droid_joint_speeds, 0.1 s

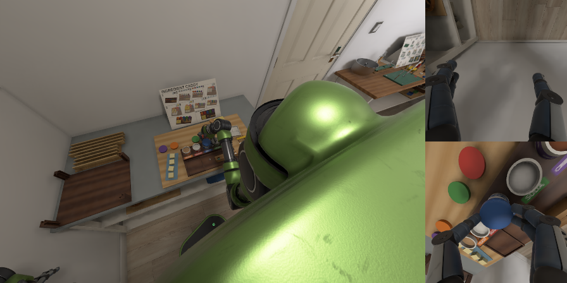R joints 34 0 108 37 -76 129, 491 -397 98, 14 4 -99, -94 -31 -14, 50, tips 0 -34 144, 12 33 146, -12 33 146. L joints 35 10 96 -39 -111 -75, 407 530 84, 11 8 -99, -86 50 -6, 126, tips 0 75 145, 12 -74 147, -12 -74 147. Torso joints 676. Base. Head -45 55. Camera 84 -50 871, 40 -40 -82, -70 -71 0

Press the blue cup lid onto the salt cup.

[-0.04, -0.01, -0.07, -0.09, 0.05, -0.03, 0.72, 0.000, 0.000, 0.000, 0.000, 0.000, 0.000, 0.000, 0.000, 0.000, 0.00, 0.00, 0.00, 0.00, 0.00, 0.00, 0.00, 0.000, 0.000, 0.000, 0.000, 0.000, 0.000, 0.000, 0.000, 0.000, 0.000, 0.000, 0.000, 0.00, 0.00, 0.00]
